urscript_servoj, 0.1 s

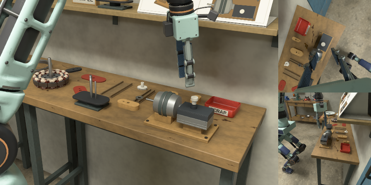R joints 27 24 18 82 -11 66 42, 575 -150 196, 15 -9 -99, -76 -65 -6, 56. Torso joints 218. Base. Camera -235 -473 511, 79 47 -40, 52 -86 2
servoj([0.4743, 0.4157, 0.3174, 1.4338, -0.1995, 1.1523, 0.7406])
rq_move(151)
set_torso([0.218])
set_base([0.000, 0.000, 0.0000])

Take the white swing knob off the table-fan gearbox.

servoj([0.4370, 0.3977, 0.3051, 1.5389, -0.3297, 0.9536, 0.6940])
